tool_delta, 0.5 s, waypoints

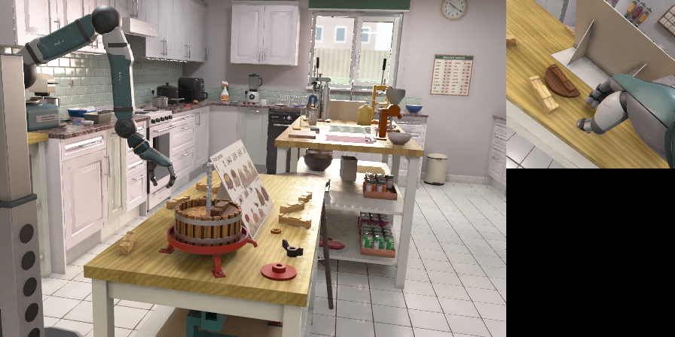R -313 412 1611, 2 99 15, 99 0 -13, 35, tips 15 22 124, 21 72 125, 4 72 126. Base. Camera 531, 1 21 98, 100 -4 0

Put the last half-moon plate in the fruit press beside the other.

R500500500500500501500t500500500i500501500m500501500 B640488398
